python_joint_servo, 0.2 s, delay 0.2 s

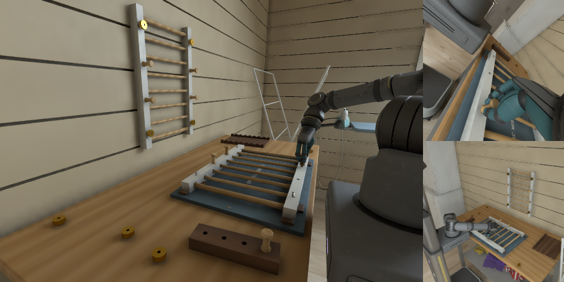R joints 121 69 77 101 -33 80 -104, 247 -281 73, 2 0 -100, 35 94 1, 5, tips 12 28 104, 20 44 105, 5 46 105. Torso joints 575. Base. Camera 216 474 309, 45 -86 -24, -89 -46 0
arm.servo_j([2.118, 1.205, 1.350, 1.768, -0.577, 1.393, -1.812])
arm.gripper.move(0.005)
arm.move_thumb(0.012, 0.028, 0.104)
arm.move_index(0.020, 0.044, 0.105)
arm.move_middle(0.005, 0.046, 0.105)
torso.move(0.575)
base.move(0.000, 0.000, 0.000)

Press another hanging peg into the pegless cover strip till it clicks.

arm.servo_j([2.115, 1.208, 1.347, 1.765, -0.579, 1.392, -1.813])
arm.gripper.move(0.000)
arm.move_thumb(0.013, 0.035, 0.102)
arm.move_index(0.020, 0.042, 0.104)
arm.move_middle(0.005, 0.042, 0.103)
